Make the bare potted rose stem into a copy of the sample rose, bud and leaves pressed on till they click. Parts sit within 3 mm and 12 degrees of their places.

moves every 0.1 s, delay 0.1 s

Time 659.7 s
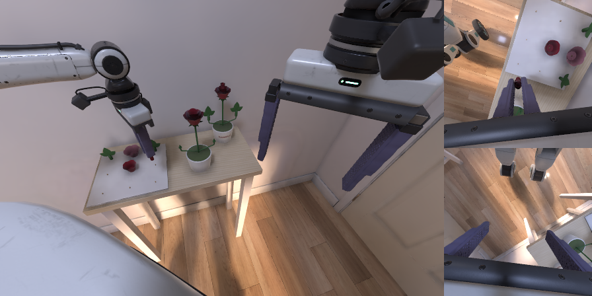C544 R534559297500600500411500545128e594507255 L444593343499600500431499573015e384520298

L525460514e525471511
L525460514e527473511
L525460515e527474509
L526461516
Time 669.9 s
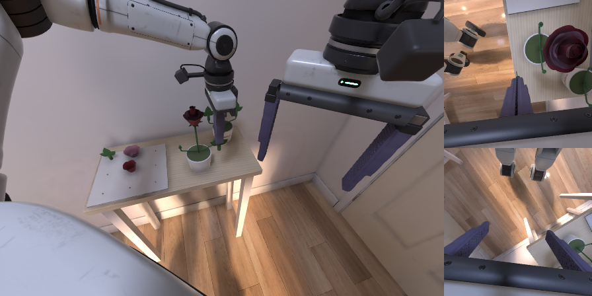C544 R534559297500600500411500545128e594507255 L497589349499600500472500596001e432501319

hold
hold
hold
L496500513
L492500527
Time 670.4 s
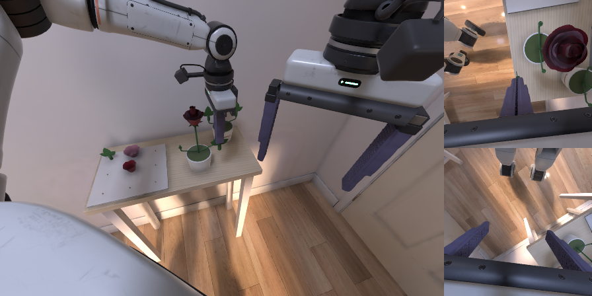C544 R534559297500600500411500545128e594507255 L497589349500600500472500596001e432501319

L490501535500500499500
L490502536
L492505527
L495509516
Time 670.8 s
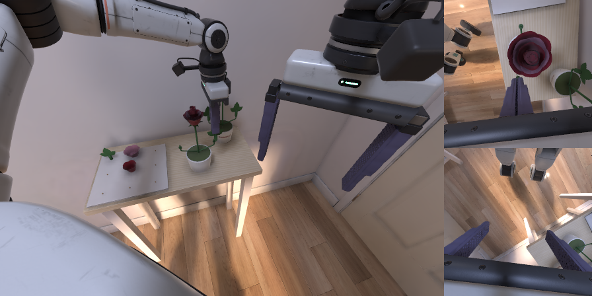C544 R534559297500600500411500545128e594507255 L493589363501600500472500596001e432505321

L498507507
hold
hold
hold
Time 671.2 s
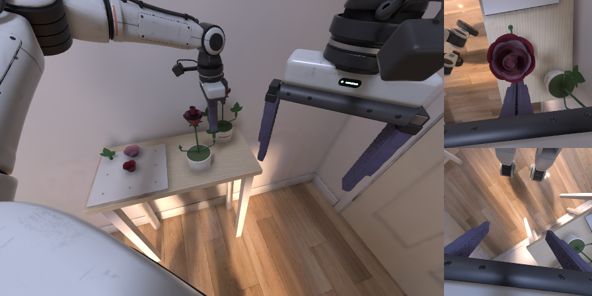C544 R534559297500600500411500545128e594507255 L492591367501600500472500596001e433507322

hold
L500502500
L500503500
L500505500500500501500
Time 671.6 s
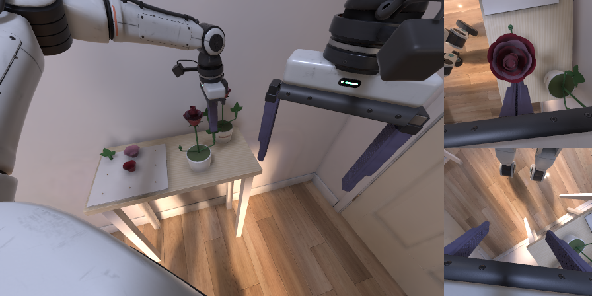C544 R534559297500600500411500545128e594507255 L492592367501600500472500596001e433507322

L500507500
L501508500
L500507500
L500507500
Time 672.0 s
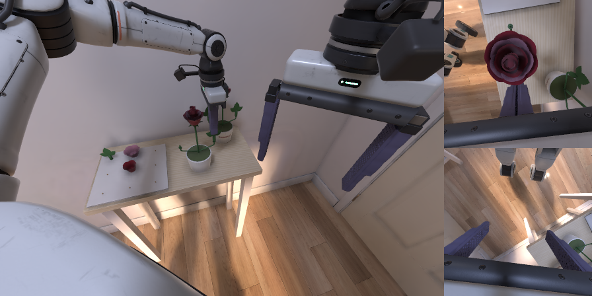C544 R534559297500600500411500545128e594507255 L492595367500600500472499596001e434508323

L499508500
L499510500
L498513500
L498514500499500500500
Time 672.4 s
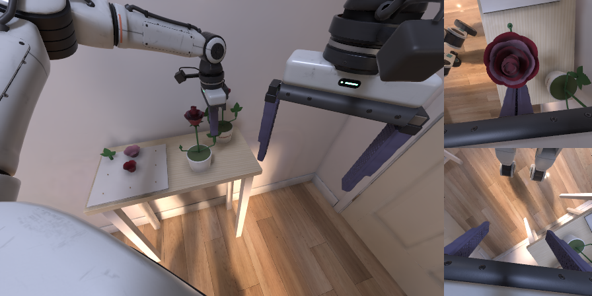C543 R534559297500600500411500545128e594507255 L492596368500600501472499596001e434509323

hold
hold
L498506499
L499499500
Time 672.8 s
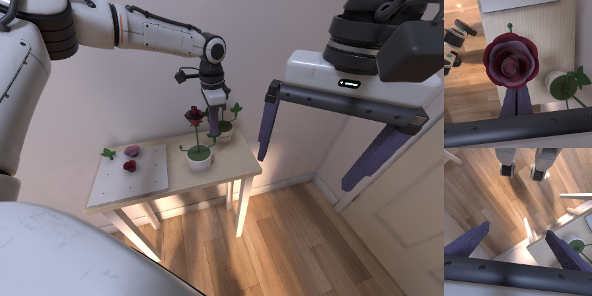C543 R534559297500600500411500545128e594507255 L492596368500600501472499596001e434509324

L500498500
hold
hold
hold
L500498500500500500515
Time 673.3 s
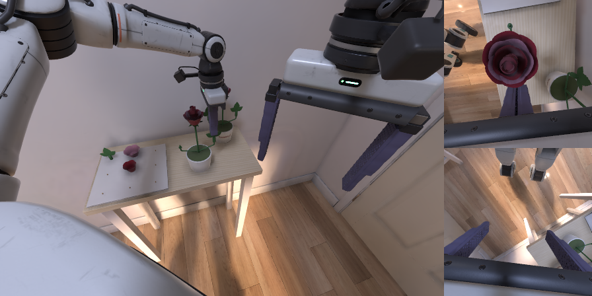C544 R534559297500600500411500545128e594507255 L492595367500600500472500596001e434508323

hold
hold
hold
hold
hold
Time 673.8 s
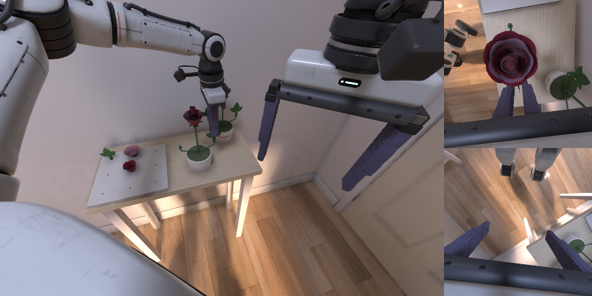C544 R534559297500600500411500545128e594507255 L492595367500600500472500596016e434508323

L500498500
L500484500
L501470496
L506475478
L508488459
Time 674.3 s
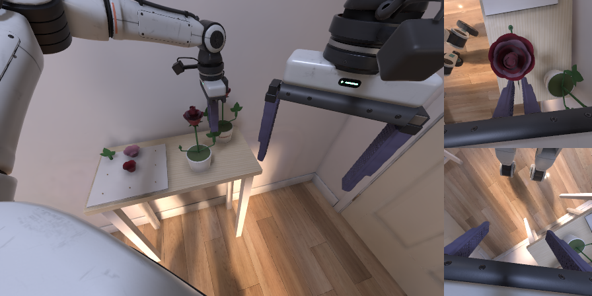C544 R534559297500600500411500545128e594507255 L492590367500600500472500596016e433505321

L497495454
L480497459
L463499471
L452500484
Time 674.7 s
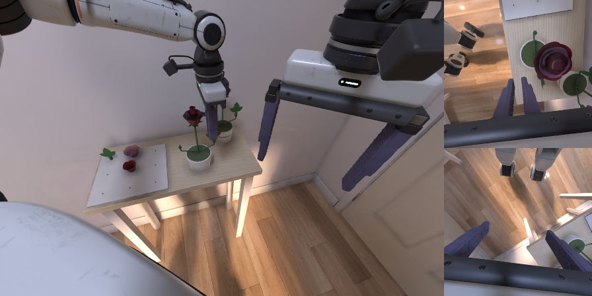C544 R534559297500600500411500545128e594507255 L490584349500600501472499596016e424499316

L447503492
L446506497499499501500
L447510503
L448513508
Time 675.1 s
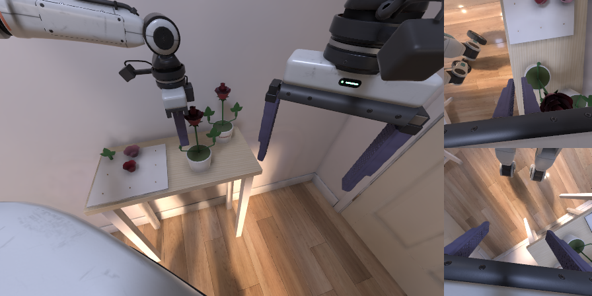C544 R534559297500600500411500545128e594507255 L468585344501600501472499596016e403504308

L449515513e468531486
L450516515
L450517516500499501500
L450517516
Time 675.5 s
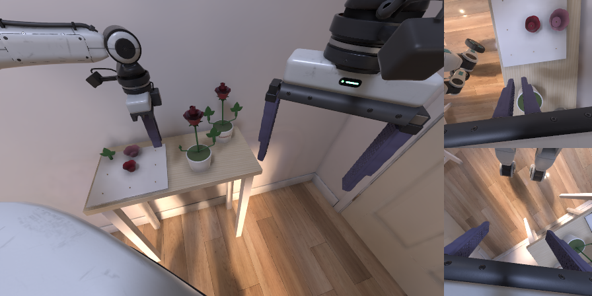C544 R534559297500600500411500545128e594507255 L447591349501600500471500596016e388517301

L450517516
L450517516500499501503
L450517516
L450517517
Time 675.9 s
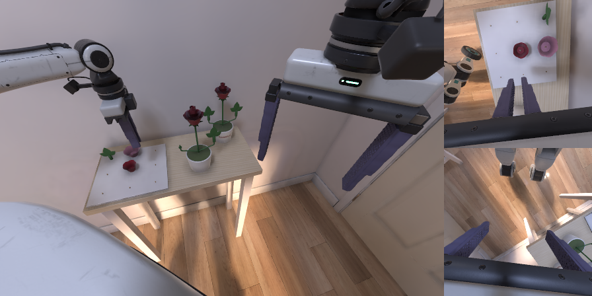C544 R534559297500600500411500545128e594507255 L425598355501600500470500595016e380530295

L449517516
L449517516
L450517516500499501500
L451517515
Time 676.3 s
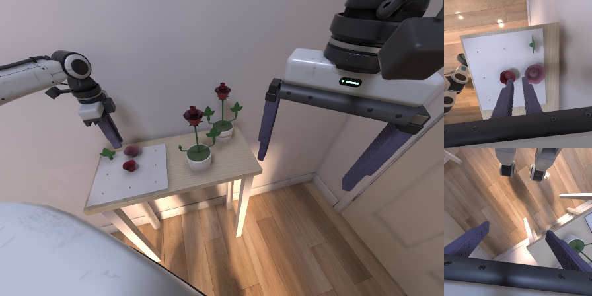C544 R534559297500600500411500545128e594507255 L404605362501600500470500595019e377537292

L458516513
L468513511
L482507507
hold
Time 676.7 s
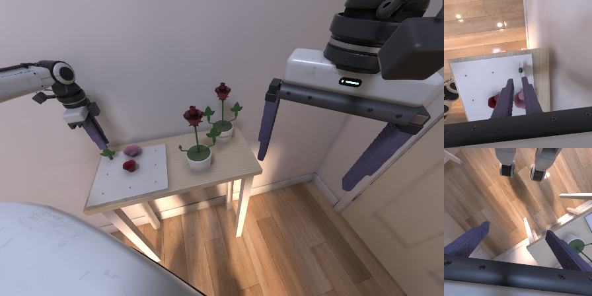C544 R534559297500600500411500545128e594507255 L386612368501600500469501595019e379534294

hold
L499500500
L499503500
L499513500500500501500
